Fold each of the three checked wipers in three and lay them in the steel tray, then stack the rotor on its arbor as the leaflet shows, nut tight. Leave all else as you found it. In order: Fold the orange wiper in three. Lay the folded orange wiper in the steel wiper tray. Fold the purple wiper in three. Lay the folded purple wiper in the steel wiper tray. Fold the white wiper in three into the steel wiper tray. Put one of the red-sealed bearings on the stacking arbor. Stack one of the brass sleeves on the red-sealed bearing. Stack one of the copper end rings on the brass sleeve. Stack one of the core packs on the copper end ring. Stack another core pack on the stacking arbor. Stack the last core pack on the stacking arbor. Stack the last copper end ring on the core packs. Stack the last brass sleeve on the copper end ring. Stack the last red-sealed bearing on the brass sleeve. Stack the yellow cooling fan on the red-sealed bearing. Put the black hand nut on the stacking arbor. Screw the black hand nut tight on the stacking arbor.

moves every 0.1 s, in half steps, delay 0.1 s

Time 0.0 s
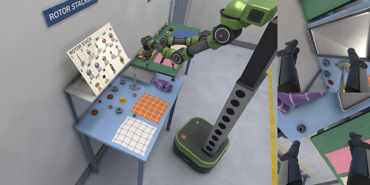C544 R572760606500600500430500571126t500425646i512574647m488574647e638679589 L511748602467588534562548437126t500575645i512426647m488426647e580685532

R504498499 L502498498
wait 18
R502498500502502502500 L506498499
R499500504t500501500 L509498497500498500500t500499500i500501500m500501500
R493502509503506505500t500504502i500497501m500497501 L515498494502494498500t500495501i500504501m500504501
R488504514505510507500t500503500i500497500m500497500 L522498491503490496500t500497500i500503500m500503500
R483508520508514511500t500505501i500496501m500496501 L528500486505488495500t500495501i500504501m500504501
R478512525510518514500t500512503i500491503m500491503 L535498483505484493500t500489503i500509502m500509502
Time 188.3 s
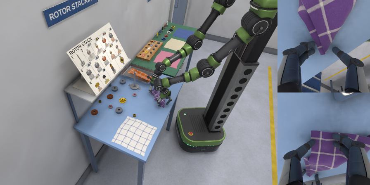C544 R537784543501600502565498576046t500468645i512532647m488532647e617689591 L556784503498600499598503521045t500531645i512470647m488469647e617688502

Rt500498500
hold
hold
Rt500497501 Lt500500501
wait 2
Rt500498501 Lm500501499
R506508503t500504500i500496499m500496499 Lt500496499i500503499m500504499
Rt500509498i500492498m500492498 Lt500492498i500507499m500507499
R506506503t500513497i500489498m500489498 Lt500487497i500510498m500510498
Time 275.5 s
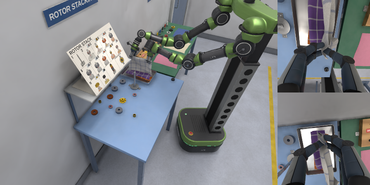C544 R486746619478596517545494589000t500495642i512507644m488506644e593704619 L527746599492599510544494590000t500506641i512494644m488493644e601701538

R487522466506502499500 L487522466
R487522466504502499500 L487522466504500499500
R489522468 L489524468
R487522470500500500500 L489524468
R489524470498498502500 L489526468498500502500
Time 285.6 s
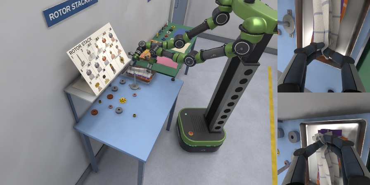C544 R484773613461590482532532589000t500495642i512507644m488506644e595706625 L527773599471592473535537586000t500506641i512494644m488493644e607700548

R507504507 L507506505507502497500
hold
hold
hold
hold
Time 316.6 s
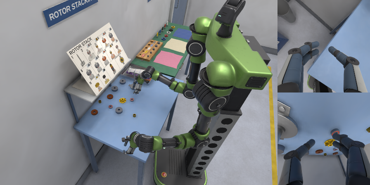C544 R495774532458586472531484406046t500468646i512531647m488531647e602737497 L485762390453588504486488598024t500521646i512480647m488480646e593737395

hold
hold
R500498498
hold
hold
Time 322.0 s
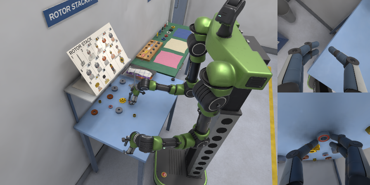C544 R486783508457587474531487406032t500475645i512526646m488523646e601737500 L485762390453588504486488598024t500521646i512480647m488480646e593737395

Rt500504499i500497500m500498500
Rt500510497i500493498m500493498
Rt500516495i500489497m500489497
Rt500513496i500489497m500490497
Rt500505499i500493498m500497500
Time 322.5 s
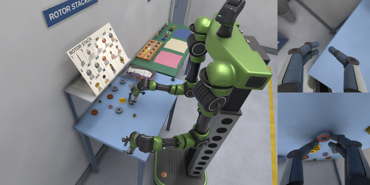C544 R486783508457587474531487406024t500480643i512524646m488517644e601737500 L484762390453588504486488598024t500521646i512480647m488480646e593737395

Rt500504500i500490498m500500501
hold
Rt500505499
Ri500491498
Rm500499500
Ri500492498
Rt500504499m500500501
Rt500503499i500493498m500501500
Ri500493499
Rt500502500i500494499m500502500
hold
Ri500492498
hold
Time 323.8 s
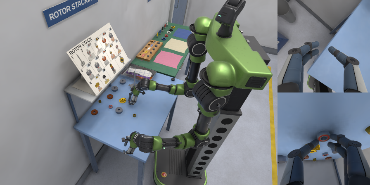C544 R486783508457587474531487406026t500478645i512525647m488517645e601737500 L485762390453588504486488598024t500521646i512480647m488480646e593737395

Ri500494498
Ri500495499
Rt500501500i500497500
Rt500499500i500500501
Rt500498500i500501500m500502500
Rt500497500i500503499m500503500
Ri500502499m500503500
Rt500499500i500501500m500501500
Rt500496500i500502500m500506501
Ri500501500m500506501
Rm500506501
Rt500498500
Rm500502500
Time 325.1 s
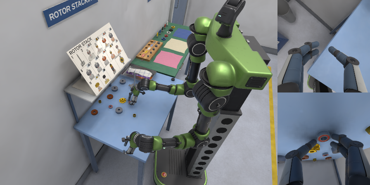C544 R486783508457587474531487406037t500472645i512528647m488525646e601737500 L485762390453588504486488598024t500521646i512480647m488480646e593737395

R502500500
R502502500m500501500
hold
R502504500
hold
Rt500499501
R502502498500500500500
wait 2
Rt500500501i500499500
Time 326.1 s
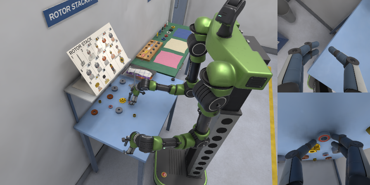C544 R486783508457587475531488406038t500472645i512528647m488527646e601737500 L485762390453588504486488598024t500521646i512480647m488480646e593737395

Rt500502500i500498500m500499500
R502504500t500506498i500495499m500496499
Rt500511497i500492498m500492499
R502504498t500515495i500489497m500489497
Rt500509498i500492498m500493499
Ri500491498m500495499
Rt500509497i500488497m500496499
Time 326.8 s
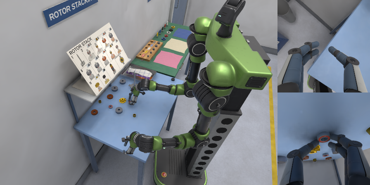C544 R486784508457587474531487406024t500480644i512524646m488517644e601737500 L484762390453588504486488598024t500521646i512480647m488480646e593737395

Rt500510497
Rt500511497i500486497m500497500
Rm500498500
Rt500511497m500498500
R502502500i500484496m500498499
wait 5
R502496500
R502490500
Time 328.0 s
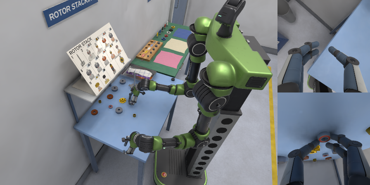C544 R486784508457587474531487406020t500481644i512525646m488511643e601737500 L485762390453588504486488598024t500521646i512480647m488480646e593737395

R502480500
R502470498t500506499i500486497m500503502
R502466498t500502500i500489497m500506502
R502464500m500505502
R500464500t500504499
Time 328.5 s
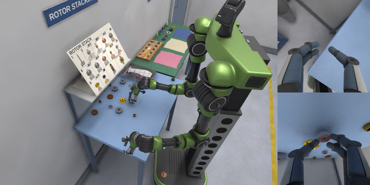C544 R486779508457587474531487406023t500479645i512524647m488515644e601737500 L485762390453588504486488598024t500521646i512480647m488480646e593737395

R500464500i500491498
R500468500
R502474500
hold
hold
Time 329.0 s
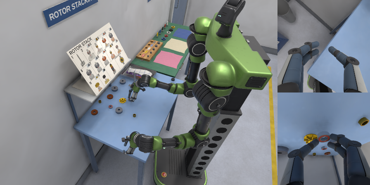C544 R486773508457587474531487406024t500479645i512524647m488517645e600737501 L484762390453588504486488598024t500521646i512480647m488480646e593737395

hold
hold
R504494501
R506486503
R511474508
R515462510
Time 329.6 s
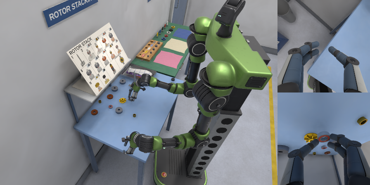C544 R486772508457587474531487406024t500479645i512524647m488517645e600737500 L485762390453588504486488598024t500521646i512480647m488480646e593737395

R520448517
R523438524500502498500
R524430530
R525428534500502498500
R524428538
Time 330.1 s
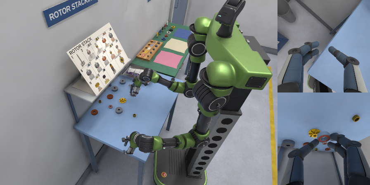C544 R490761512458587475530487405024t500479645i512524647m488517645e601737500 L485762390453588504486488598024t500521646i512480647m488480646e593737395

R525430544
R525428548
R524428554
R521428558
R523432562
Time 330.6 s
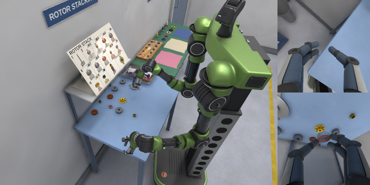C544 R495746522458587475529487405024t500479645i512524647m488517645e597737500 L485762390453588504486488598024t500521646i512480647m488480646e593737395

R520436566
R520442568
R517454570
R515464571
R507476574
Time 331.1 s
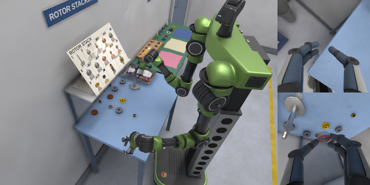C544 R498735535458587475529487405024t500479645i512524647m488517645e588737503 L484762390453588504486488598024t500521646i512480647m488480646e593737395

R498482579
R488490579
R482494578
R479500568
R483504556
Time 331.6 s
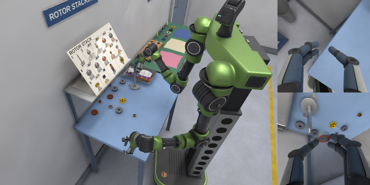C544 R496732551458587475530487405024t500479645i512524647m488517645e580736509 L485762390453588504486488598024t500521646i512480647m488480646e593737395

R488508539
R492508525
R498506514
hold
hold
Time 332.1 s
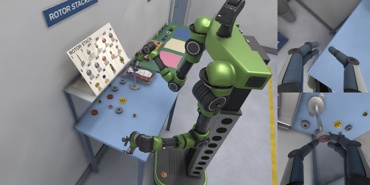C544 R494734558458587475530487405024t500479645i512524647m488517645e576735513 L485762390453588504486488598024t500521646i512480647m488480646e593737395

hold
R500500500
R500502502
R497504504
R497506504
hold
